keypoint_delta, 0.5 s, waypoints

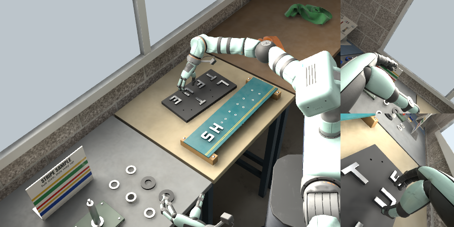R -2 1234 1360, 0 100 -1, -75 0 -66, 47, tips 13 10 105, 18 69 105, 3 70 105. L -28 921 580, -4 16 99, 100 3 4, 81, tips 13 10 103, 18 -89 104, 3 -89 105. Base. Camera 1292, -5 72 70, 100 7 0

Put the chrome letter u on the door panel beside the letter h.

R500524499503499504496500498t500501500i500499500m500498500 L500500500 B500500500
